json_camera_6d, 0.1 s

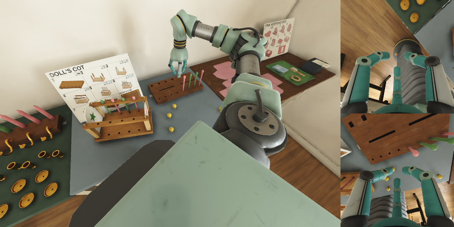R 46 -237 670, 0 59 81, 91 33 -24, 24, tips 0 -20 146, 18 10 147, -17 10 147. L -482 263 167, 0 58 81, -18 -80 57, 38, tips 0 27 146, 24 -14 147, -23 -14 147. Base. Head -46 54. Camera 611, 0 -58 -81
{"right": {"position": [0.046, -0.237, 0.670], "rotation": [0.408, -0.740, 0.534, 0.913, 0.329, -0.242], "gripper": 0.024, "thumb": [0.000, -0.020, 0.146], "index": [0.018, 0.010, 0.147], "middle": [-0.017, 0.010, 0.147]}, "left": {"position": [-0.482, 0.263, 0.167], "rotation": [-0.984, 0.145, -0.104, -0.178, -0.801, 0.571], "gripper": 0.038, "thumb": [0.000, 0.027, 0.146], "index": [0.024, -0.014, 0.147], "middle": [-0.023, -0.014, 0.147]}, "base": [0.000, 0.000, 0.000], "head": [-0.799, 0.948]}

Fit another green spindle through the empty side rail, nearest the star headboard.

{"right": {"position": [0.097, -0.263, 0.691], "rotation": [0.409, -0.743, 0.530, 0.913, 0.328, -0.243], "gripper": 0.025, "thumb": [0.000, -0.019, 0.146], "index": [0.018, 0.010, 0.147], "middle": [-0.018, 0.010, 0.147]}, "left": {"position": [-0.482, 0.263, 0.167], "rotation": [-0.984, 0.145, -0.104, -0.178, -0.801, 0.571], "gripper": 0.039, "thumb": [0.000, 0.028, 0.147], "index": [0.024, -0.014, 0.147], "middle": [-0.023, -0.014, 0.147]}, "base": [0.000, 0.000, 0.000], "head": [-0.798, 0.948]}
